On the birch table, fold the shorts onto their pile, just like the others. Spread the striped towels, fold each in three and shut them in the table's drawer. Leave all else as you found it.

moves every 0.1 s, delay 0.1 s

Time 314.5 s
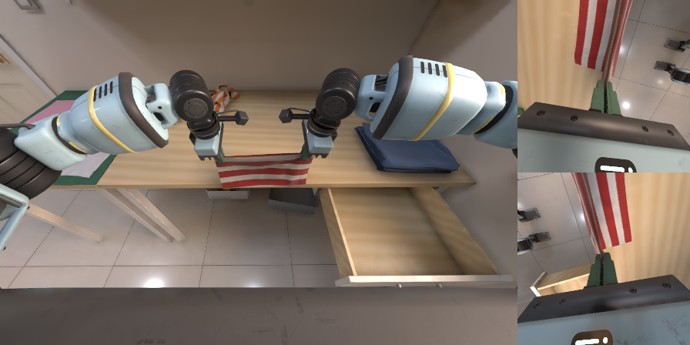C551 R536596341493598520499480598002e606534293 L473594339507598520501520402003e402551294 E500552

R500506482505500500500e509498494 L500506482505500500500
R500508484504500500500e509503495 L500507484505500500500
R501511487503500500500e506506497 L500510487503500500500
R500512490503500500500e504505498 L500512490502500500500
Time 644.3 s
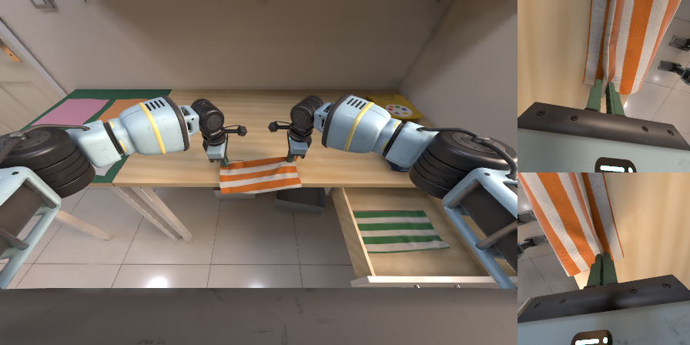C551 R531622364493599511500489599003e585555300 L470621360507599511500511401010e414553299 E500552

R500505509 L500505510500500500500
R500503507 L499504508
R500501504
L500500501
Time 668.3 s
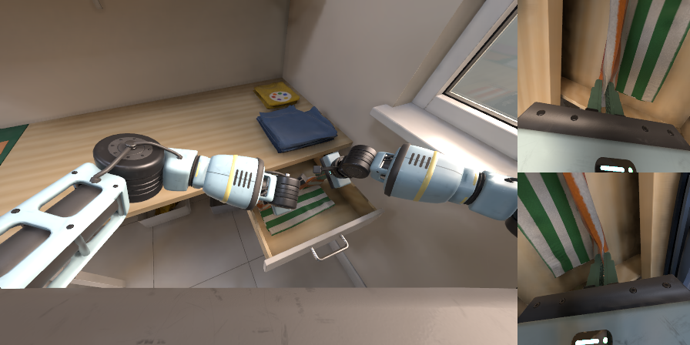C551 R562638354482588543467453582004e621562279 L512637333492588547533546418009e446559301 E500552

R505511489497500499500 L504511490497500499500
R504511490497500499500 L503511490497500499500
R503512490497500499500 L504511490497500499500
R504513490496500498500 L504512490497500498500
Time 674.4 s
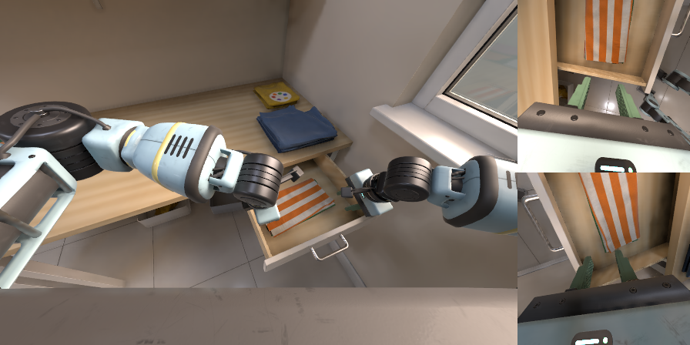C551 R570623319488594531465467587041e638552259 L503608309506595530529527408047e424544302 E500552

R498507481506500503500 L470489500502505500500
R497506480506500502500 L470489501503504499500
R496506479506500502500 L469490501503504499500
R497506479506500502500 L468491500503504500500e464490484
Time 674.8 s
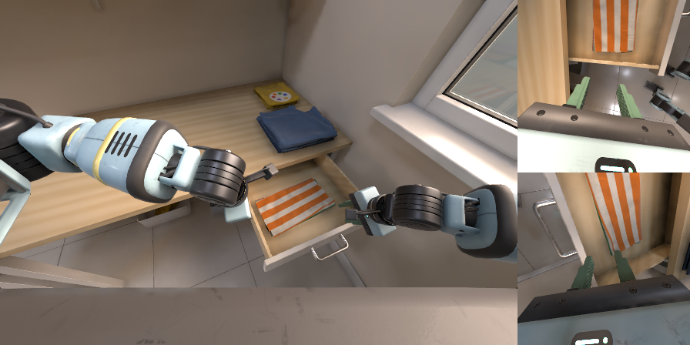C551 R569626310484591539466458584038e641554252 L489603309510594533522531408050e408541298 E500552

R497506479506500503500 L469491500503504500504
R497506480506500503500 L470491500503504499500
R497506482506500503500 L470492501503504499500
R498508483506500502500 L470494501503504500500
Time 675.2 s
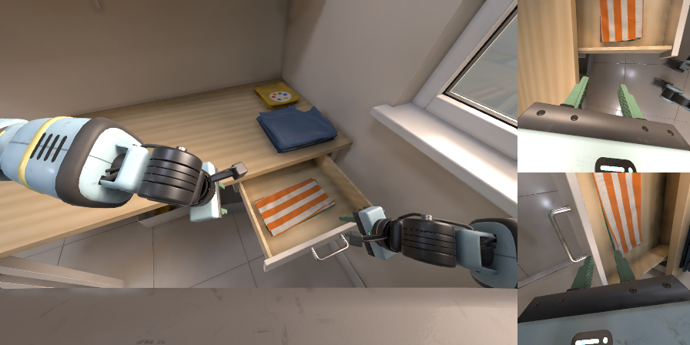C551 R567628300481586547468449580038e644555244 L476599309513592537517535408054e392538289 E500552

R499509483506500502500 L471495500502504500500
R498510484506500503500 L472495500502504499500
R498511485506500503500 L472495500503504499503
R498511486506500502500 L472495501503504499500e473498467
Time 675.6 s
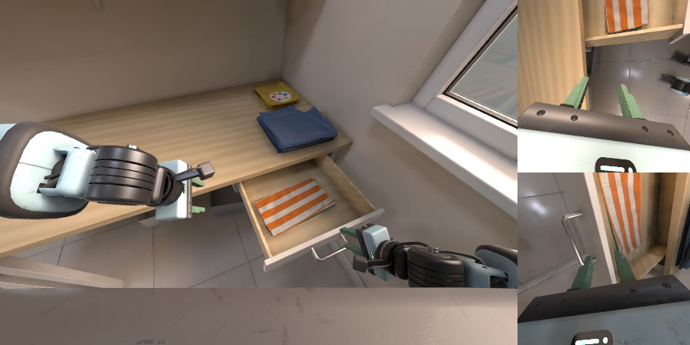C551 R566632293477580555470440574038e645557239 L463596309516590540511539408054e378538277 E500552

R499511488506501502500 L473496500502504499500e477498467
R499512490506500502500 L475497500502504500500
R498512493506500502500 L477497500503503500500
R499513495506500502500e498508502 L479497501502503499500
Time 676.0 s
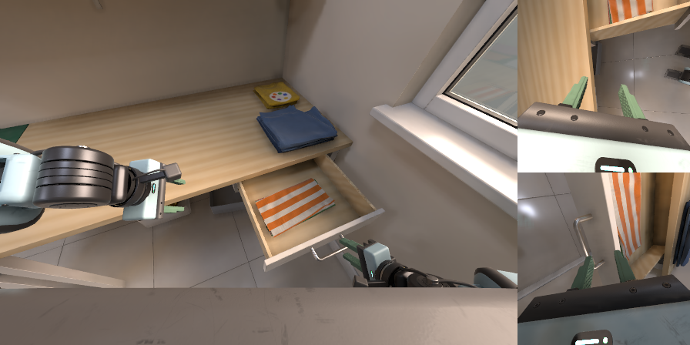C551 R566637287475574562472433569038e645560236 L451594309520588543506542410057e367538262 E500552

R499515495505500502500 L479498501502503499503
R499516497505500502500 L481498500502502500500
R499516497505500502500 L483498499502502500500
R499513498504500502500 L486499501501502499500
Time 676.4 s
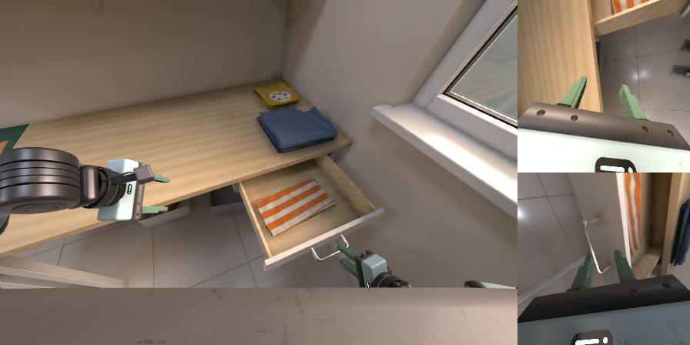C551 R565644285473568568475427563038e644564237 L442593309522587545502545411060e361539250 E500552

R500510499503500501500 L490500501501502500500
R500506501 L495500500
L499500500500500500500
R500500500 L500500500
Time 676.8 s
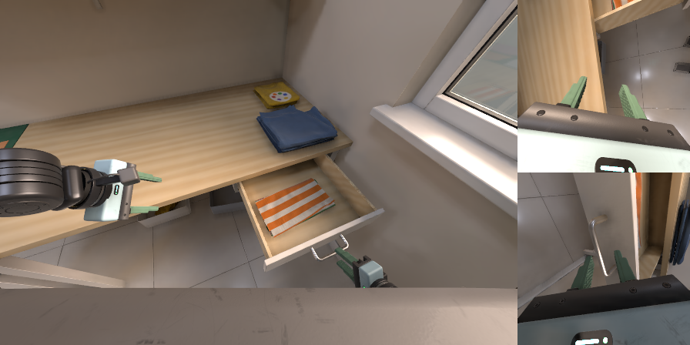C551 R565648284471564571476423559038e642568237 L437593309524586546500547412060e359540243 E500552

hold
hold
R500502502
R499504504501500501500
R498506506502500501500
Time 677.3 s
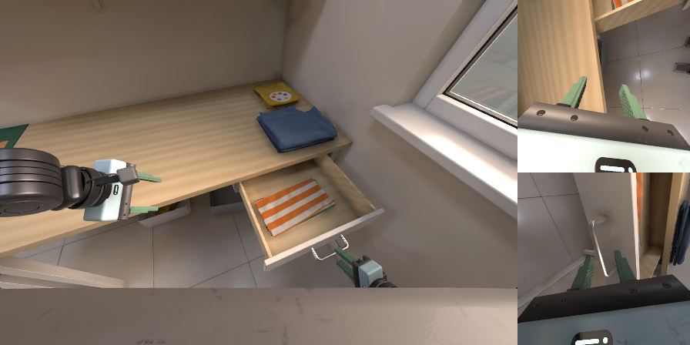C551 R565648285471564571476423559038e642568237 L437593309524586545500547412060e359540243 E500552

R497508506502500501497
R496508507502500501500
R497508508502500501500
R497508508502500501500
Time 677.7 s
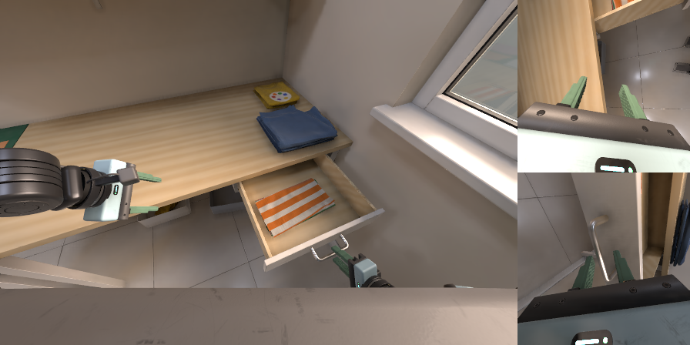C551 R564652287470562573477421557035e641571239 L437593309524586545500547412060e359540243 E500552

R497508507502500500500
R498507506502500500500
R499505504
R500503502
